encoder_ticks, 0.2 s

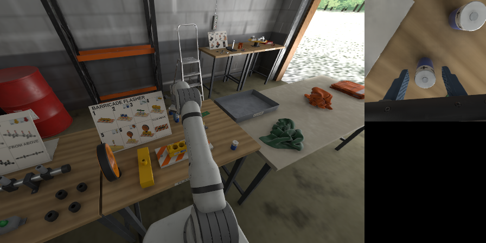R joints 12 59 58 0 64 -58, 754 -147 910, 0 0 -100, 72 -70 0, 57. Torso joints 519. Base. Camera 2 118 1559, 69 -29 -66, -38 -92 0
2183,2716,2705,2044,2772,1392,57,519,0,0,2048

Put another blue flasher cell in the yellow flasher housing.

2183,2716,2704,2044,2773,1392,17,519,0,0,2048
